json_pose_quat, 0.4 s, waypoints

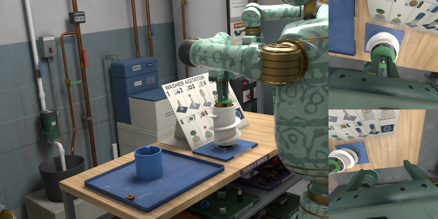R 426 -331 317, 0 0 -100, 0 -100 0, 110. L 437 -85 222, 1 -1 -100, -14 -99 0, 20. Base. Camera -400 1300 613, 62 -75 -25, -78 -62 -8
{"right": {"position": [0.426, -0.331, 0.317], "rotation": [0.000, -1.000, 0.000, 0.001], "gripper": 0.110}, "left": {"position": [0.437, -0.085, 0.222], "rotation": [0.003, 0.997, -0.071, 0.003], "gripper": 0.020}, "base": [0.000, 0.000, 0.000]}

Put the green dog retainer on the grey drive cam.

{"right": {"position": [0.426, -0.331, 0.318]}, "left": {"position": [0.437, -0.084, 0.220], "rotation": [0.004, 0.997, -0.071, 0.005], "gripper": 0.034}, "base": [0.000, -0.001, -0.001]}
